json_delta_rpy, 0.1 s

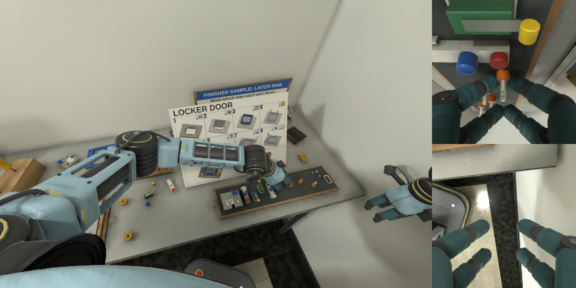R 408 -418 91, 0 0 -100, 38 -93 0, 29, tips 18 -23 131, 19 22 131, -19 22 131, -19 -22 131. L 479 -145 45, 29 -57 -77, 89 46 0, 9, tips 19 12 131, 19 -13 132, -19 -7 130, -19 7 130. Base. Camera 127 17 613, 61 16 -77, 25 -97 0

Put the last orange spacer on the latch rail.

{"right": {"position": {"x": -6.2, "y": 13.1, "z": 13.8}, "grip": 0.67, "thumb": {"thumb_x": 0.0, "thumb_y": -6.0, "thumb_z": 0.0}, "index": {"index_x": 0.0, "index_y": 6.0, "index_z": 0.0}, "middle": {"middle_x": 0.0, "middle_y": 6.0, "middle_z": 0.0}, "ring": {"ring_x": 0.0, "ring_y": -6.0, "ring_z": 0.0}}, "left": {"position": {"x": -0.2, "y": -0.3, "z": 0.7}, "grip": 0.09, "thumb": {"thumb_x": 0.0, "thumb_y": 2.0, "thumb_z": 0.5}, "index": {"index_x": 0.0, "index_y": -2.6, "index_z": 0.5}, "middle": {"middle_x": 0.0, "middle_y": -1.6, "middle_z": 0.5}, "ring": {"ring_x": 0.0, "ring_y": 2.0, "ring_z": 0.5}}}
